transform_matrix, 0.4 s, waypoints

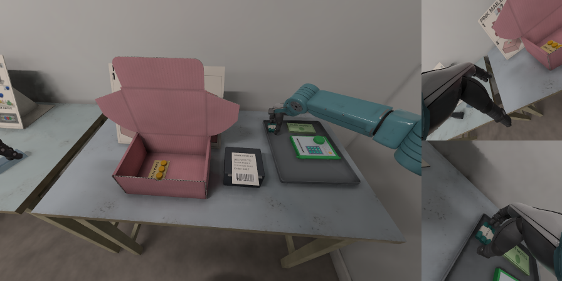R 685 -336 32, 0 0 -100, 98 -18 0, 63, tips 15 8 124, 21 86 125, 4 86 125. L 399 418 201, 0 0 -100, -100 0 0, 96, tips 15 12 123, 21 -106 124, 4 -106 125. Base. Head -6 46. Camera 178 -8 492, 69 -7 -72, -10 -99 0
right matrix: 0.182 0.983 -0.001 0.685 0.983 -0.182 0.001 -0.336 0.001 -0.002 -1.000 0.032; gripper: 0.063; thumb: 0.015 0.008 0.124; index: 0.021 0.086 0.125; middle: 0.004 0.086 0.125
left matrix: 0.000 -1.000 0.000 0.399 -1.000 0.000 0.000 0.418 0.000 0.000 -1.000 0.201; gripper: 0.096; thumb: 0.015 0.012 0.123; index: 0.021 -0.106 0.124; middle: 0.004 -0.106 0.125
base: 0.000 0.000 0.000
head: -0.101 0.799

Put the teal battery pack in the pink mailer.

right matrix: 0.235 0.972 0.009 0.687 0.972 -0.235 -0.006 -0.337 -0.004 0.010 -1.000 0.029; thumb: 0.015 0.007 0.124
